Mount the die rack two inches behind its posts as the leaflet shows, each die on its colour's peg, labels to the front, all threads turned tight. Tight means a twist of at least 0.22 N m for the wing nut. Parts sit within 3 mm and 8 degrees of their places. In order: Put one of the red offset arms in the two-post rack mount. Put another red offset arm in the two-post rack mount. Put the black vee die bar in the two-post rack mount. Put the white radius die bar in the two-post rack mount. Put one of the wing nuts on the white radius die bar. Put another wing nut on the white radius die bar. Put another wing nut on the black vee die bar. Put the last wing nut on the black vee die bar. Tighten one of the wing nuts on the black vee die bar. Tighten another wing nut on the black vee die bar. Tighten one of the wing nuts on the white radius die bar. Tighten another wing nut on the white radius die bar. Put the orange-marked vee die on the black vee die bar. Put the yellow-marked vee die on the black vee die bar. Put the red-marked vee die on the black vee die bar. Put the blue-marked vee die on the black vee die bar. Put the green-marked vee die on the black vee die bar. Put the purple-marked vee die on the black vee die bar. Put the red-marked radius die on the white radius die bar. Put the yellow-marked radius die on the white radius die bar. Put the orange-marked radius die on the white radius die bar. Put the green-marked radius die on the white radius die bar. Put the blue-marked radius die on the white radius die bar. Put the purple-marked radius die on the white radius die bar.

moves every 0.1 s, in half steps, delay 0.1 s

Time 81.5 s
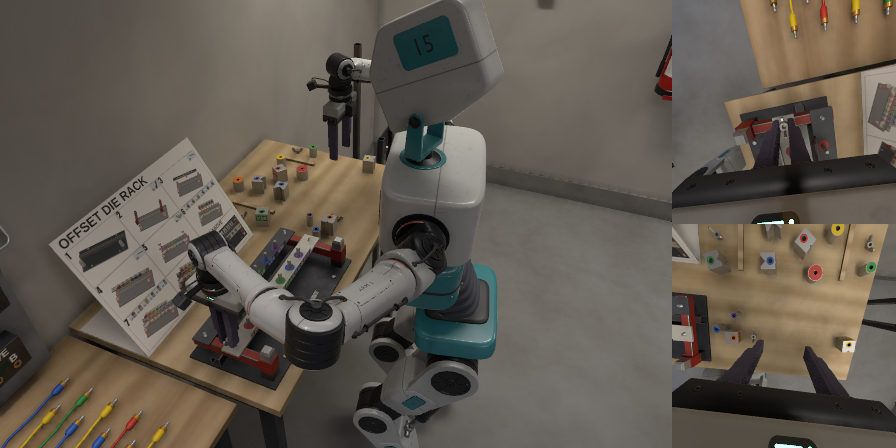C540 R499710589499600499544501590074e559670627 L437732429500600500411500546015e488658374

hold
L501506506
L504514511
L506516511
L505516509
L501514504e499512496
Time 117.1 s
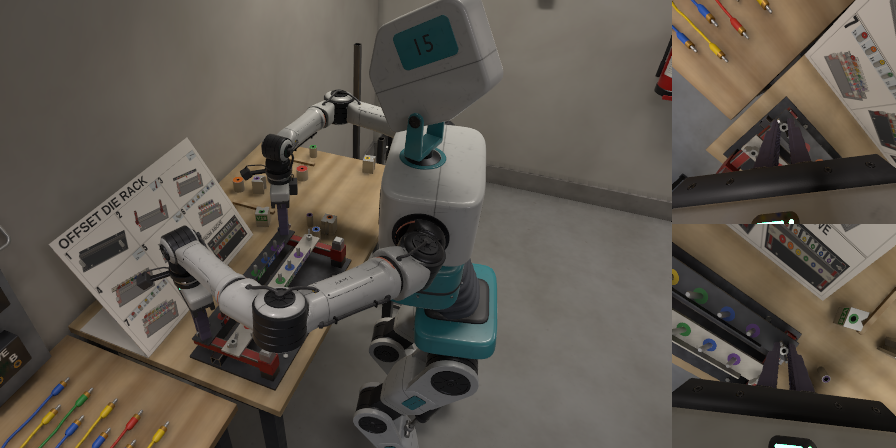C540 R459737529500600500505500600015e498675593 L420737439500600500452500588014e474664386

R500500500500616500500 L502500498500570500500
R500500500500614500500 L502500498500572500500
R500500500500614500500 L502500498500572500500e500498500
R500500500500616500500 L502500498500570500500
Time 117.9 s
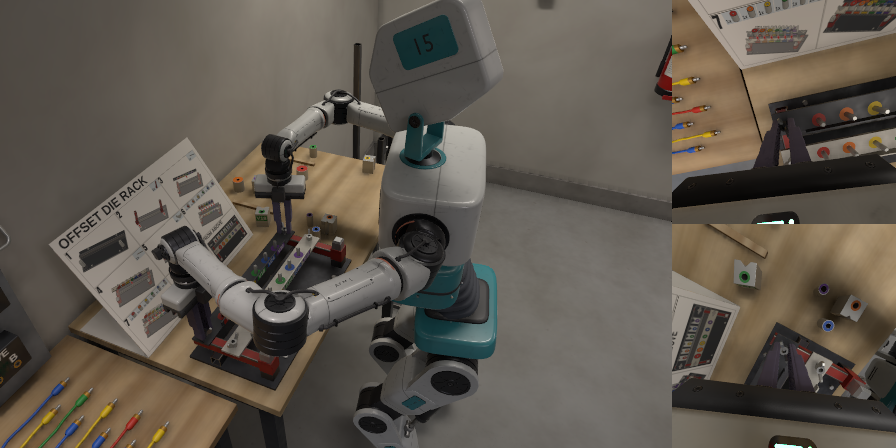C540 R459738529500600500599500489015e498675593 L420738439500600500549500587014e474665386

R500500500500512500500
hold
hold
R500500500500500500533 L503500496500500500533
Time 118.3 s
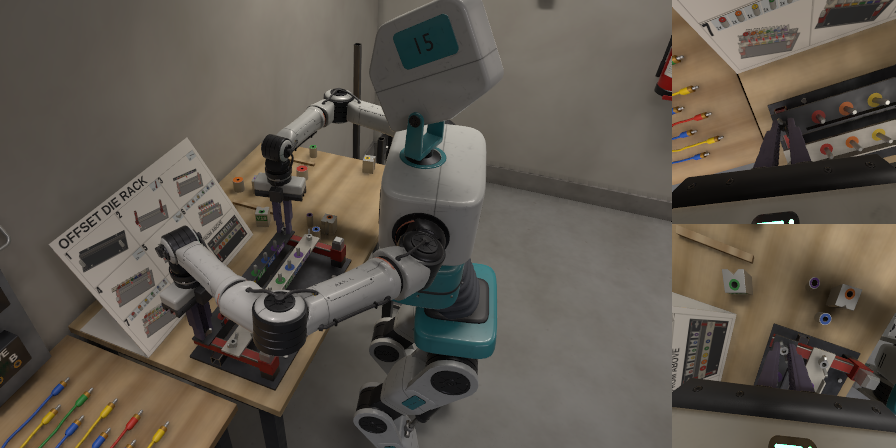C540 R459738529500600500598500478015e498674593 L420738439500600500554500584014e474665386

hold
hold
hold
hold
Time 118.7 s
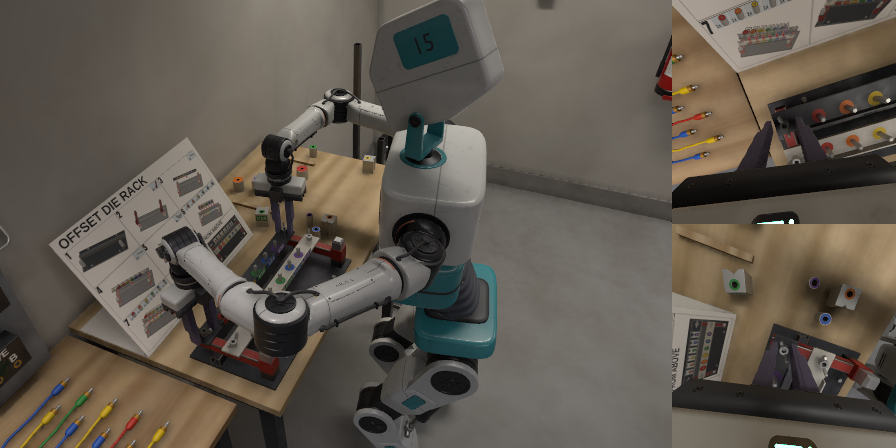C540 R459738529500600501598500478045e498674593 L421738439500600500554500584047e474665385

hold
R500500500500496500500 L498500502500496500500
R500500500500474500500 L498500502500474500500
R500500500500448500500 L500500500500450500500
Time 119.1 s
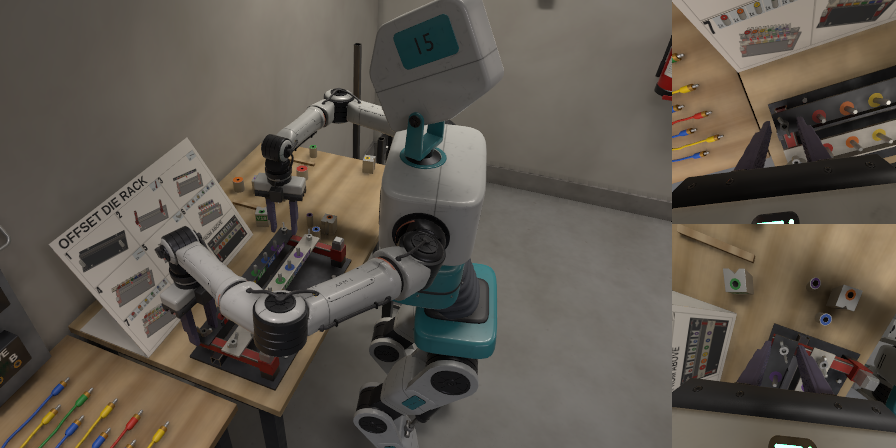C540 R459738529500600500599500487048e498674593 L420738439500600500547500588047e474665386

R500498500500420500500 L500500500500420500500
R500498500500398502500 L500500500500396500500e499490504
R500500500500388502500 L500500500500388500500
R500502500500384500500 L500498500500386500500
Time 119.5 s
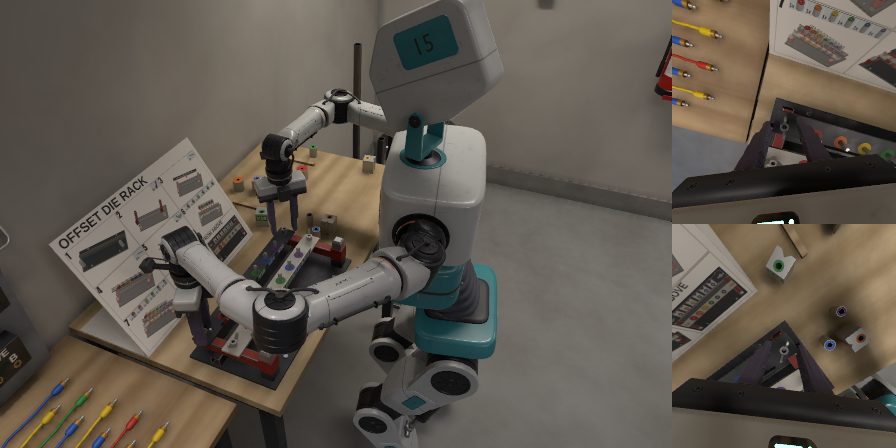C540 R459737529499600500583501556048e498675593 L420738439499600500476500597047e474664386

R500500500500384500500 L502500500500384498500
R500500498500386500500 L500500500502384500500e500492502
R500500500500386500500 L500500500500386500500
R500500500500384500500 L500500500500386500500
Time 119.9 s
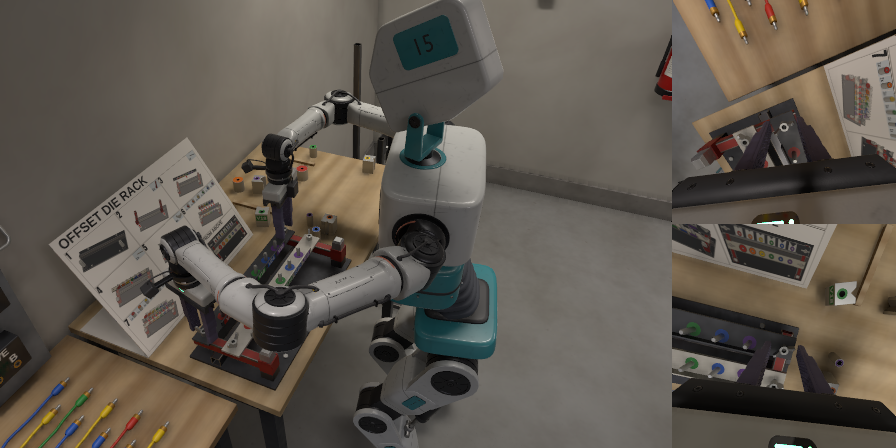C540 R459737529500600499509501600048e498676593 L421737439500600500410500543047e474663387

R498500500500384500500 L500502500500384500500
R500500500500386502500 L500500498500384500500e502492500
R500500500500386502500 L500500500500386500500
R500500500500386500500 L500498502500386502500
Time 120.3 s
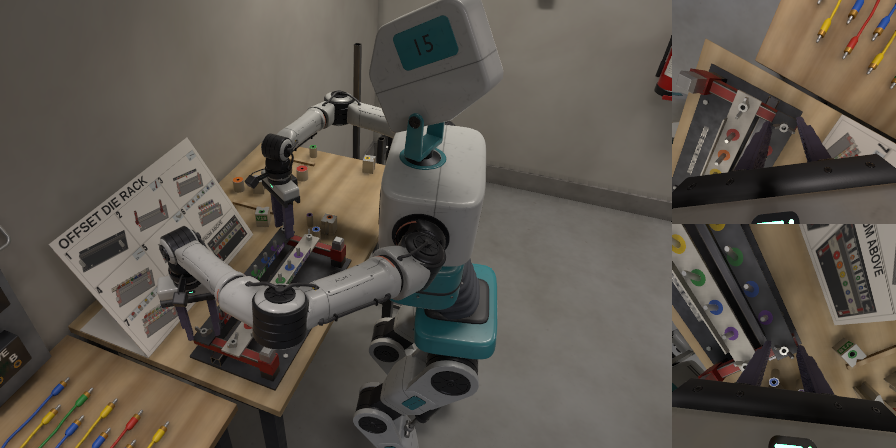C540 R459737529500600499436500577048e498676593 L420737439500600500406500467047e474662387

R500500500500386500500 L500500500500386502500
R500500500500384500500 L500500498500386500500e502490500
R500500500500384500500 L500500500500386500500
R500500500500386500500 L500500502500384500500
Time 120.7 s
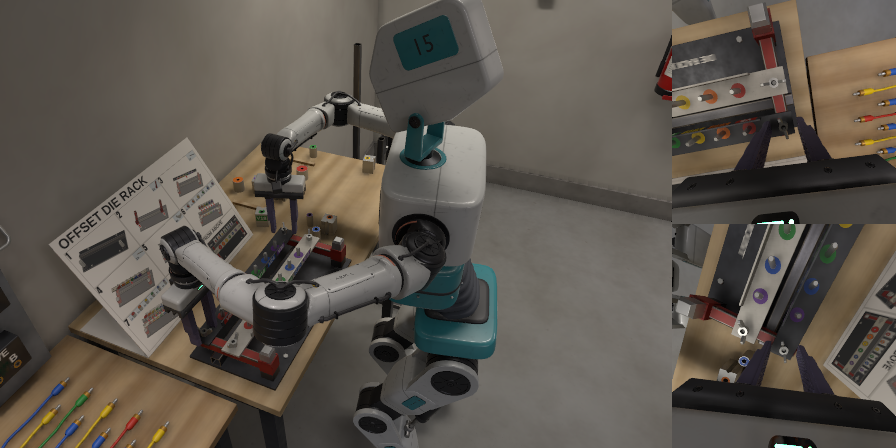C540 R459737529500600499401500488048e498677593 L420737439500600500476500403047e474660387

R500500500502386500500 L500500500500384500500e502492500
R500500500502386500500 L500500500500386500500
R500500500500386500500 L500500500500386500500
R500500500500384500500 L500500500500386500500e502490502
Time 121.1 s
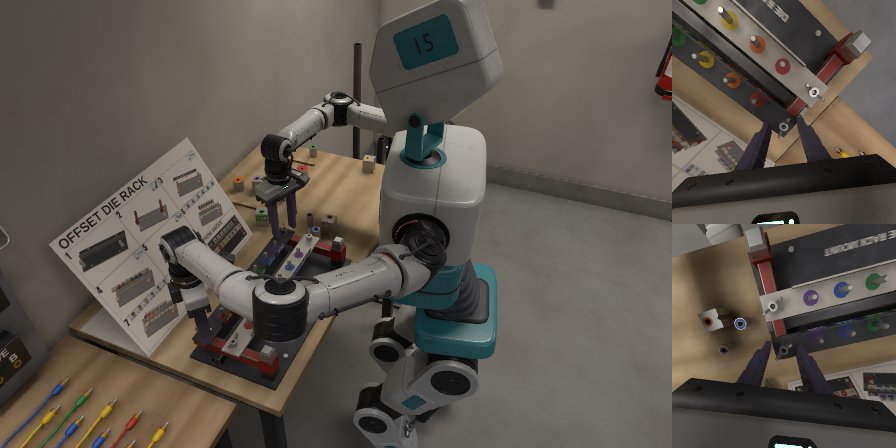C540 R459737529500600500437500422048e498677593 L421738439500600500551500414047e474659387

R500500500500384500500 L500500500500384500500
R500500500500386500500 L500500500500384500500
R500500500500386500500 L500500500500386500500
R500500500500388500500 L500500500500390500500e501486504
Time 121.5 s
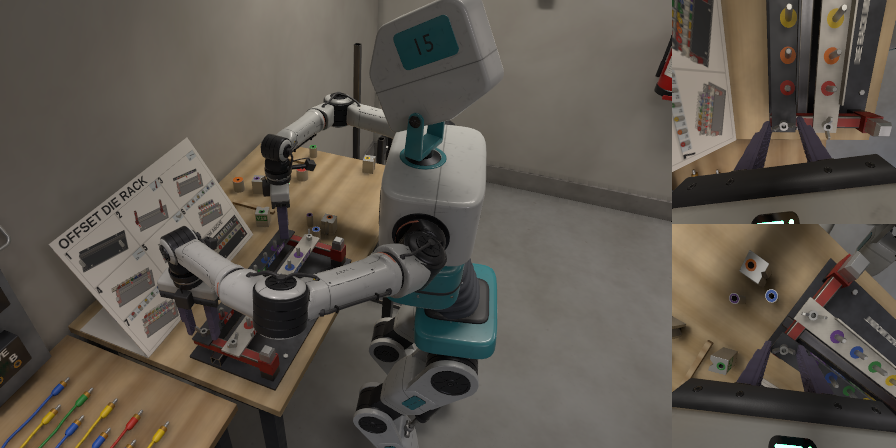C540 R459737529500600500531500405048e498677593 L420738439500600500600500496047e474657388

R500500500500410500500 L500500500500410500500
R500500500502436500460 L500498500500436500460
R500500500502466500460 L502500500500466500460
R500500500500490500460 L500500500500490500460
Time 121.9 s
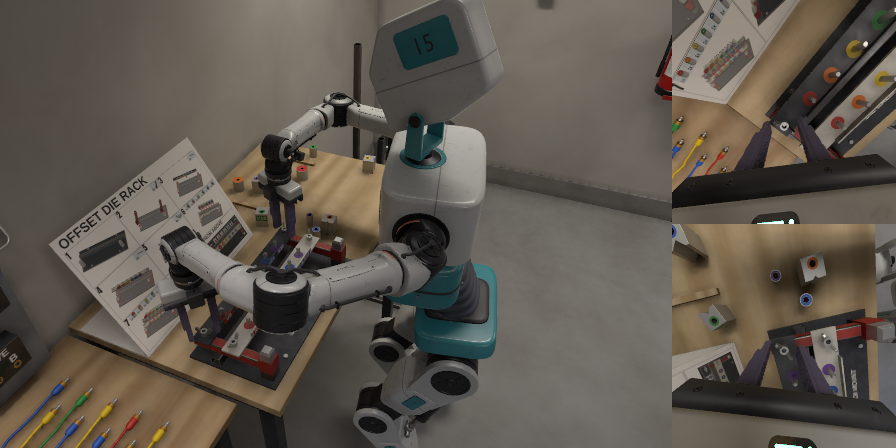C540 R459737529500600501573500432047e498677593 L421737439500600500589500545047e475656388

R500500500500500500463
hold
L498500500500500500471
hold
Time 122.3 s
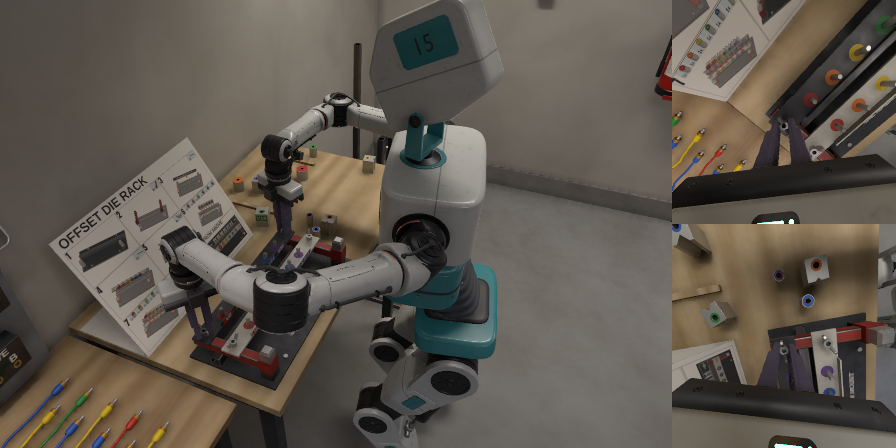C540 R459737529500600501574500433015e498677592 L421737439500600500589500546015e474656388

hold
R500500500500504500500 L500500500500504500500
R500500500500524500500 L500500500500524500500
R500500500500550500500e500494502 L500500500500550500500
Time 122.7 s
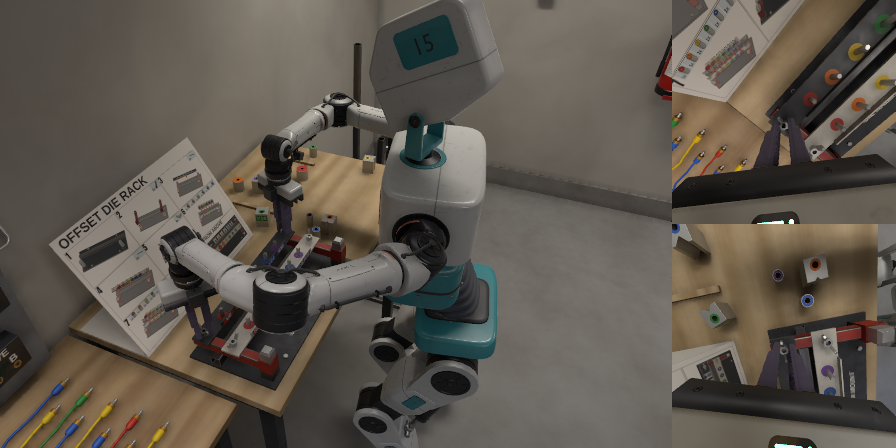C540 R459737529500600501568500427015e498677592 L421737439500600500592500539014e474656388

R500500500500580500500 L500500500500582500500
R500500500500604500500 L500500500500604500500
R500500500500614500500 L502500500500612500500
R500500500500614502500 L502500500500614500500e500504498
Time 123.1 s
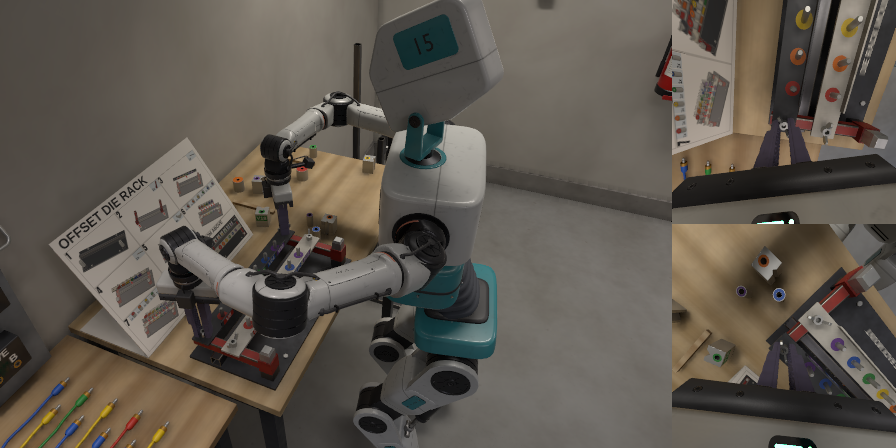C540 R459738529501600501502501400015e498676592 L420737439500600500595500467014e474658388

R500500500500614502500 L502500500500616500500
R500500500500616500500 L502500500500616500500
R500500500500616500500 L502500500500616500500
R500500500500614500500 L504500499500614500500e500504498
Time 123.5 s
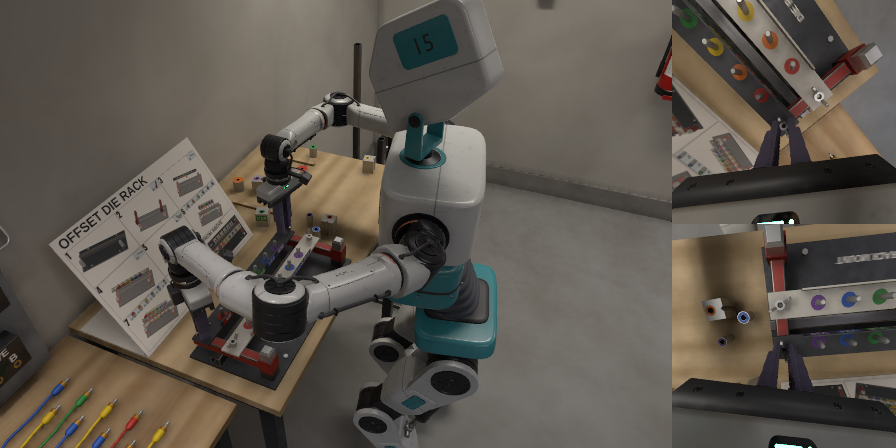C540 R459738529501600500424501435015e498677593 L420737439500600500534500406014e474660387

R500500500500614500500e501494504 L504500499500614500500
R500500500500616502500 L504500499500616500500
R500500500500616500500 L502500498500616500500
R500500500500616500500 L502500498498614500500
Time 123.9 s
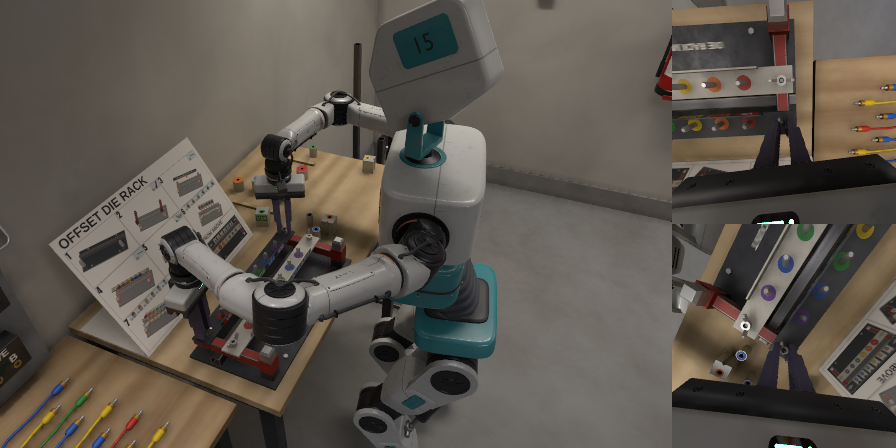C540 R459738529501600500402501518015e498676593 L420738439500600500449500414014e474661387

R500500500500614500500 L503500496498614500500
R500500500500614500500 L503500496500616500500
R500500500500616500500 L503500496498616500500e500504500
R498500500500616500500e502492502 L501500496498614500500e500500502
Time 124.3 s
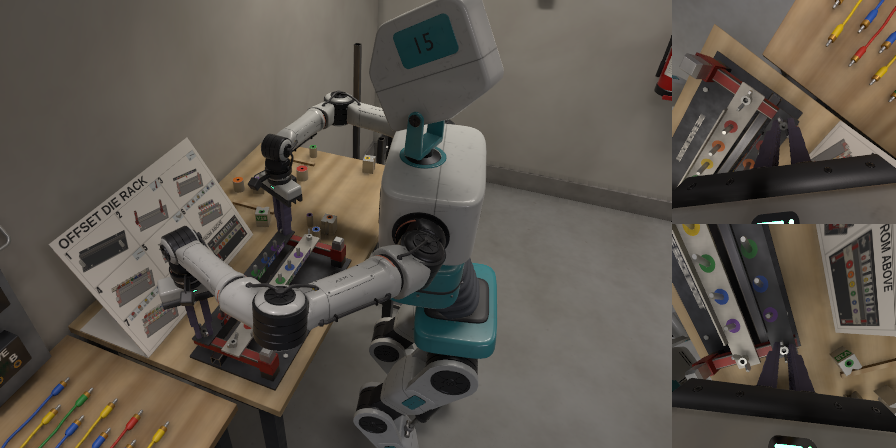C540 R459738529500600499442501582015e498676593 L420738439500600501403500475014e474663386

R498500500500614500500 L501500496498614500500
R498500500500614500500 L501500496498614500500
R498500500500616500500 L499500496498616500500
R498500500500616500500 L499500496500616500500e500500500
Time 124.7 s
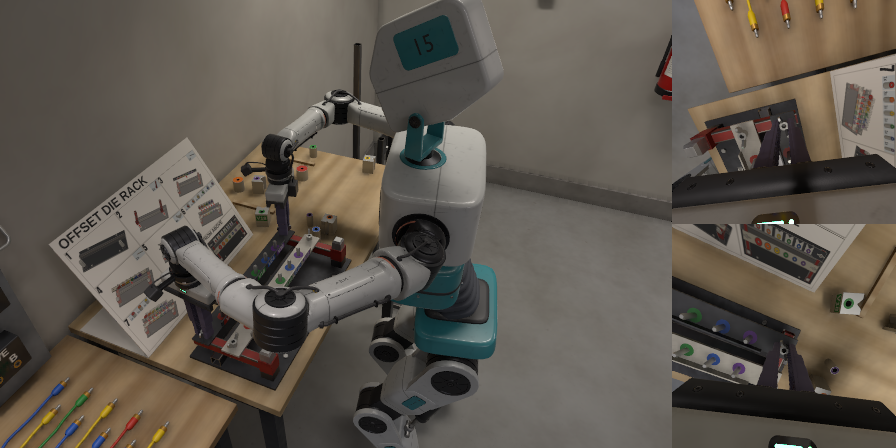C540 R459738529500600500526501596015e498675593 L421738439500600500419500559014e474664386

R498500500500616500500 L499500496500614500500
R500500500500616500500 L498500498498614502500
R500500500500614500500 L498500498500614502500
R500500500500610500500 L498500498500610500500e500500500
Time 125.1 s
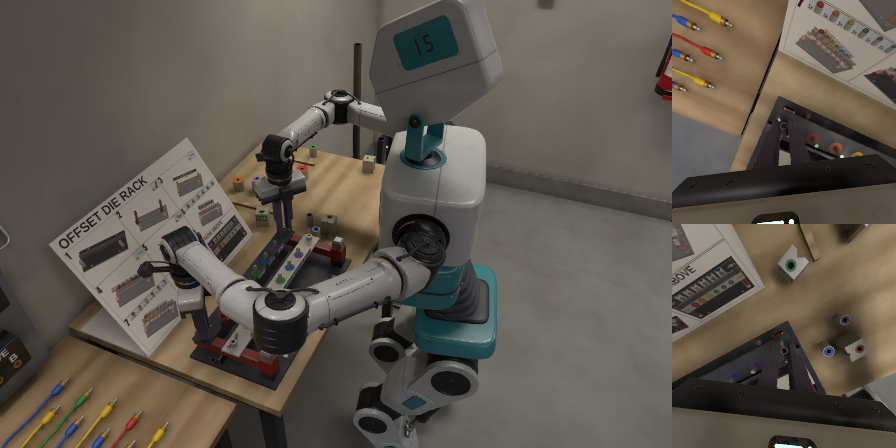C540 R459738529499600500595500530015e498675593 L421738439500600500505499600014e474665386

R500500500500590500500 L498500498500590502500
R500500500500566500500 L498500500500566502500
R500500500500536500500 L498500500500536500500
hold
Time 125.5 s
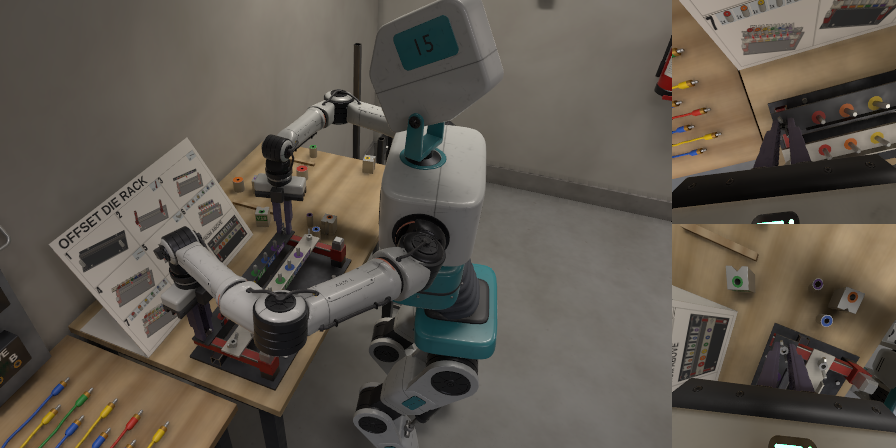C540 R459738529500600500598501479015e498675593 L421738439500600500554499584014e474665386

hold
R500500500500500500533 L498500500500500500534
hold
hold
hold
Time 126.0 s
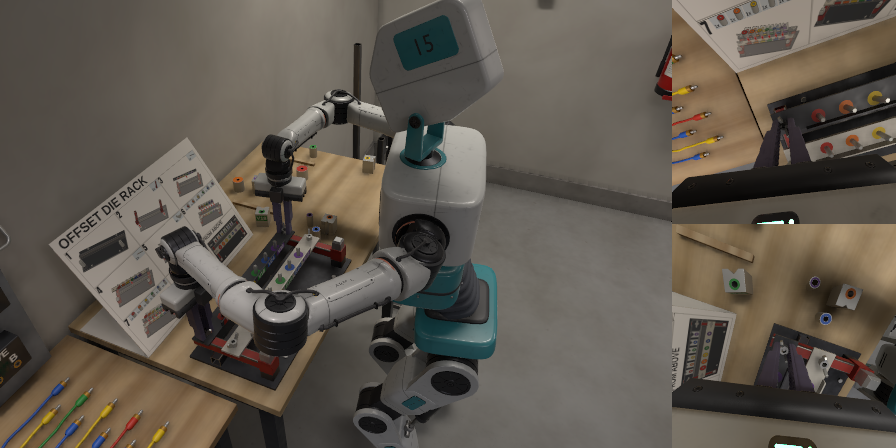C540 R459738529500600500598500479019e498675593 L421738439500600500555500584029e474666386

L500500500500498500500
hold
R500500500500496500500 L500500500500496500500
R500500500500476500500 L500500500500476500500
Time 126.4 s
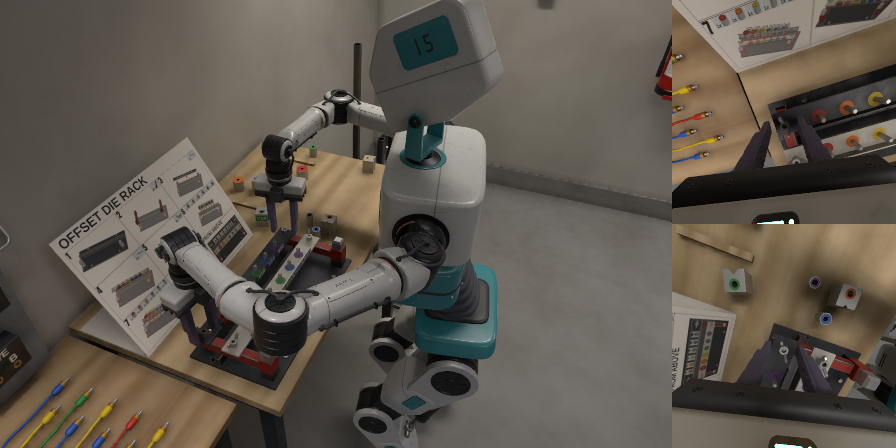C540 R459738529500600500598501479048e498675593 L421738439500600500554500584048e474665386

R500500500500450500500 L500500500500450500500
R500500500500418500500 L500500500500420500500
R500500500500396500500 L500500500500396500500e500492502
R500500500500388500500 L500500500500386500500
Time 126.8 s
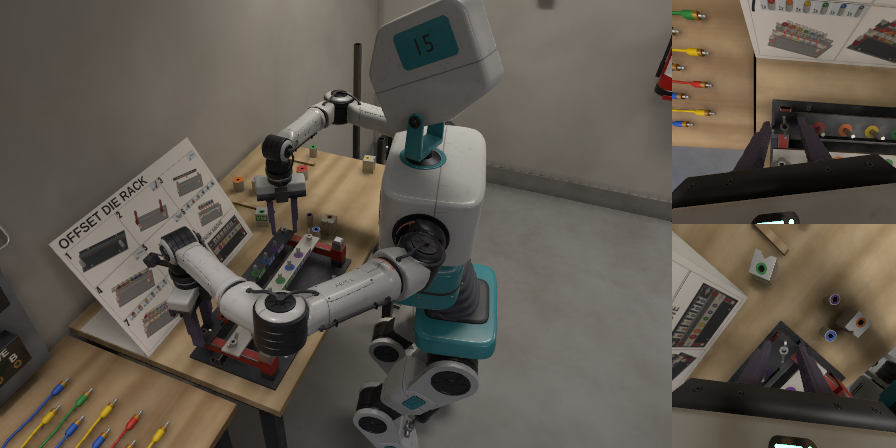C540 R459738529500600500596500527048e498675593 L420738439500600500509500600048e474666386

R500500500500386500500 L502500502500384500500
R498500500500384500500 L502500500500386500500
R498500500500384502500 L500500500500386500500e499488504
R500500500500386502500 L500500500500384500500
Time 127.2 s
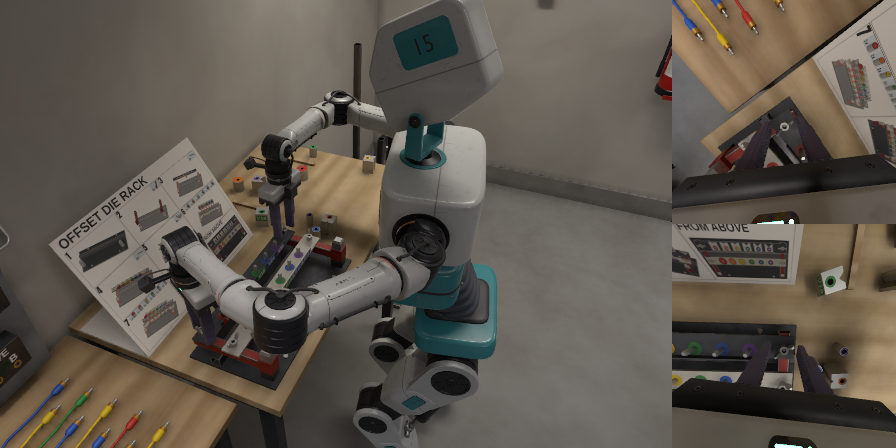C540 R459738529500600500530500595048e498676593 L421738439500600500421500561048e474663386

R500500500500386500500 L500500500500386500500
R500500500500386500500 L500500500500386500500
R500500498500384500500e502494502 L500500500500384500500
R500500500500384500500 L500500502500386500500
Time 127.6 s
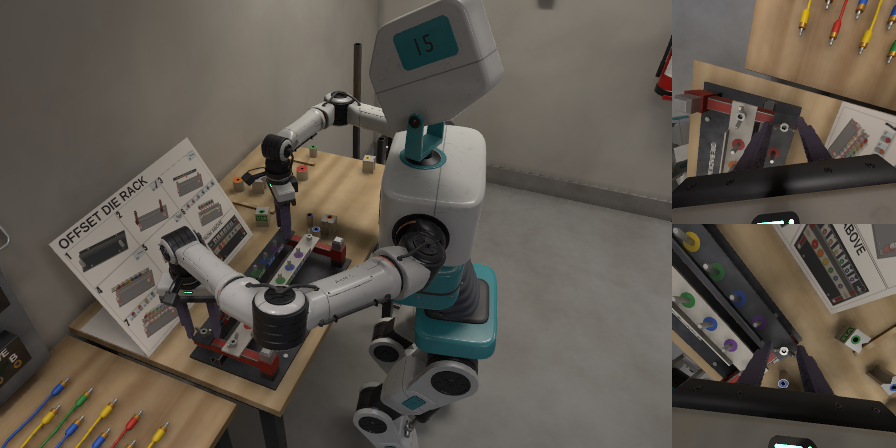C540 R459738529500600499455501589048e498676593 L421738439500600500401500488048e474663387

R500500500500386500500 L500500502500386502500e502490500
R502500500500386500500 L500500500500384502500
R500500500500386500500 L500500500500386500500
R500500500500386500500 L500500498502386500500e502492500
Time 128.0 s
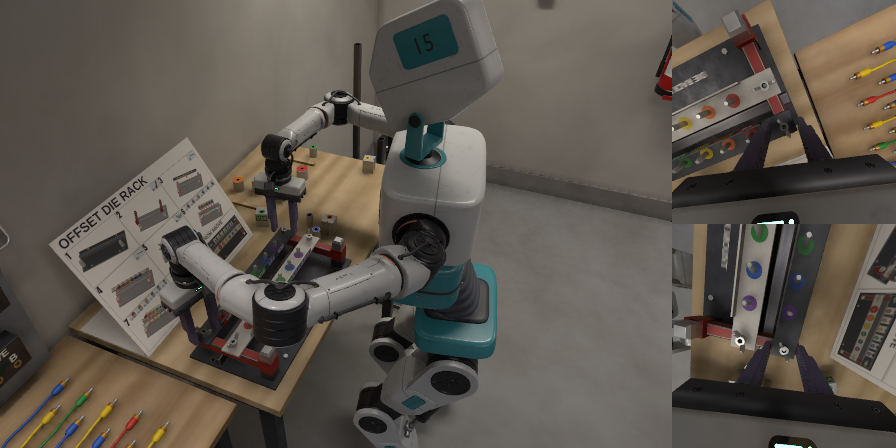C540 R460738529500600499402500521048e498676593 L421738439500600500446500416048e474661387

R500500500500384500500 L500500498500386500500
R500500500500384500500 L500498500500386500500
R500500500500386500500 L500500502500384500500
R500500500500386500500 L500500500500384500500e502490502
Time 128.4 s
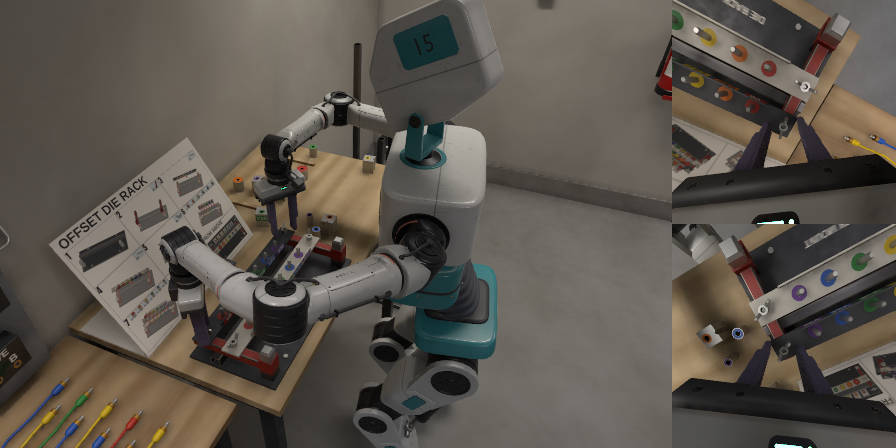C540 R459738529501600500429500430048e498676593 L421738439500600500541500409048e474660387

R500500500500384500500 L500500500500386500500
R500500500500384500500 L500500500500386500500
R500500500502386500500 L500500500500386500500
R500500500502386500500 L500500500500384500500e501486504
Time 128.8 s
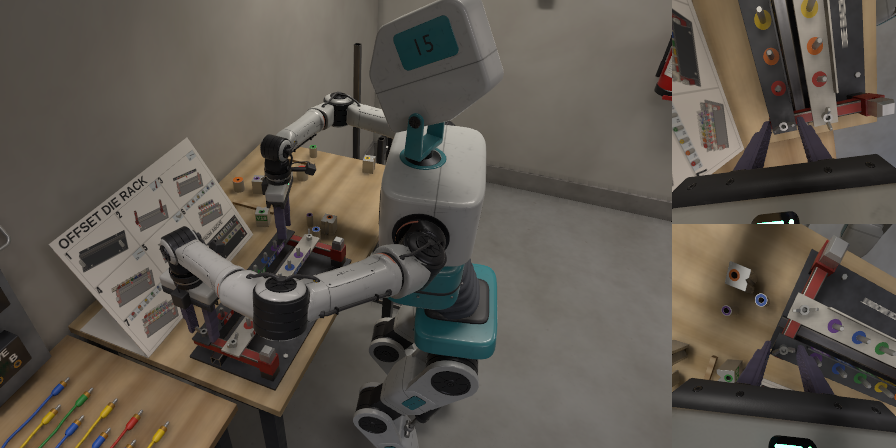C540 R459738529501600501510500400048e498677592 L421738439500600500597500474048e474658388

R500500500500390500500 L500500500500388500500
R500500502500410500500 L500500500500410500500
R500500500500436500460 L500500500500436500460
R500500500500466500460 L500500500500466500460
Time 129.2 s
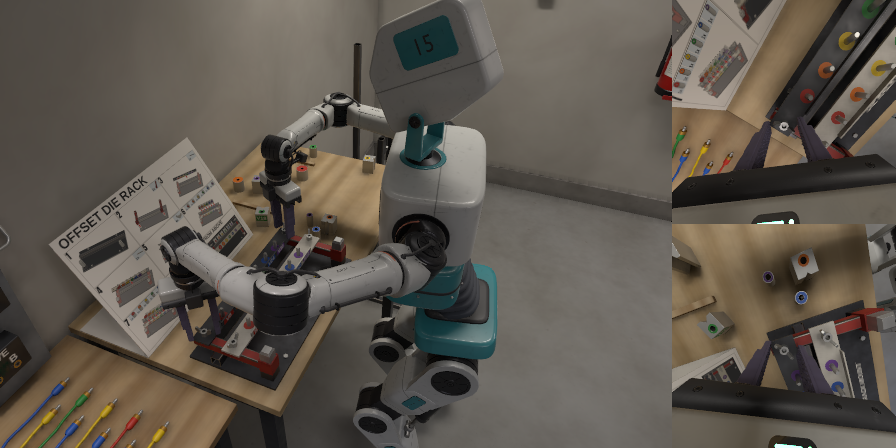C540 R459738529500600501571500429048e498677593 L421738439500600500591500542048e475656388

R500500500500488500460 L500500500500490498460
R500500500500498500460
R500500500500502500478 L500500500500500500460
L498500500500500502477
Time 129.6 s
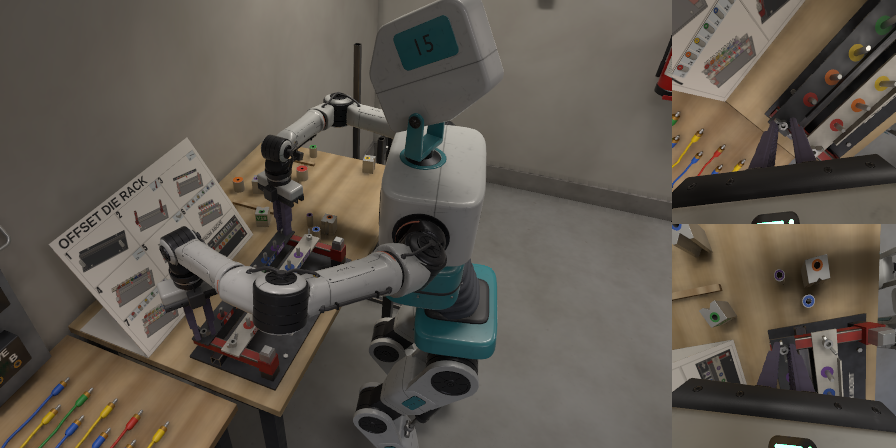C540 R459738529500600501574500433015e498677593 L421738439500600500589500546015e474656388

hold
hold
R500500500500504500500 L500500500500504500500
R500500500500524500500 L500500500500526500500
